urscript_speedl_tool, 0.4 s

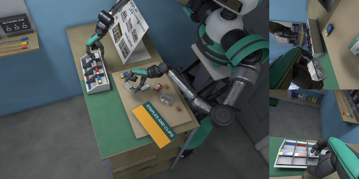R -180 897 845, 23 94 -27, -97 25 6, 35, tips 15 22 124, 24 72 125, 6 72 125, -10 40 66, -22 39 60. L 7 951 683, -52 73 -44, 66 2 -75, 42, tips 15 -8 124, 15 -86 125, 7 -45 63, -10 -42 56, -22 -41 51. Base. Camera 1926, 2 82 57, 100 -3 0

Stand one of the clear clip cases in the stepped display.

speedl(in_tool([0.034, -0.064, -0.032, 0.42, 0.44, 0.78]), a=5) # right
rq_move(161) # right
set_thumb([0.000, 0.000, 0.000]) # right
set_index([0.000, 0.000, 0.000]) # right
set_middle([0.000, 0.000, 0.000]) # right
set_ring([0.000, 0.000, 0.000]) # right
set_little([0.000, 0.000, 0.000]) # right
speedl(in_tool([-0.043, -0.049, -0.032, 0.04, -0.93, 0.33]), a=5) # left
rq_move(183) # left
set_thumb([0.000, 0.000, 0.000]) # left
set_index([0.000, 0.000, 0.000]) # left
set_middle([0.000, 0.000, 0.000]) # left
set_ring([0.000, 0.000, 0.000]) # left
set_little([0.000, 0.000, 0.000]) # left
set_base([0.000, 0.000, 0.000])
